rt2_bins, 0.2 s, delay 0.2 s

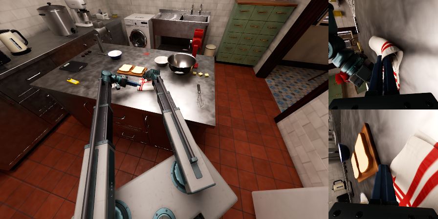R 859 -299 17, 83 7 -56, -56 -4 -83, 0. L 732 -209 42, -31 -84 -45, 16 42 -89, 2. Camera 27 -38 606, 54 -31 -78, -49 -87 0

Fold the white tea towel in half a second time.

0 126 130 128 128 128 128 255 127 129 128 129 128 128 254
